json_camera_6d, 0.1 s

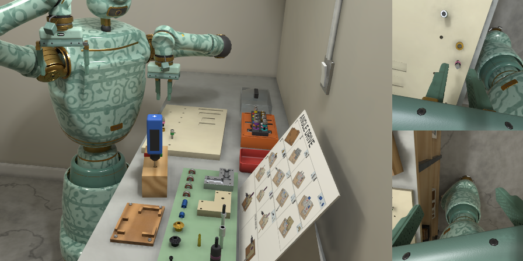R -378 -174 1150, -4 92 40, -97 6 -22, 110. L -118 -124 1452, -4 92 40, -99 -7 8, 28. Base. Camera 631, 4 -91 -40
{"right": {"position": [-0.378, -0.174, 1.150], "rotation": [0.226, 0.397, -0.890, -0.973, 0.058, -0.221], "gripper": 0.110}, "left": {"position": [-0.118, -0.124, 1.452], "rotation": [-0.101, 0.393, -0.914, -0.994, -0.073, 0.079], "gripper": 0.028}, "base": [0.000, 0.000, 0.000]}

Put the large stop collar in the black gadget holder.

{"right": {"position": [-0.378, -0.174, 1.150], "rotation": [0.226, 0.397, -0.890, -0.973, 0.058, -0.221], "gripper": 0.110}, "left": {"position": [-0.118, -0.119, 1.454], "rotation": [-0.101, 0.393, -0.914, -0.994, -0.073, 0.079], "gripper": 0.028}, "base": [0.000, 0.000, 0.000]}
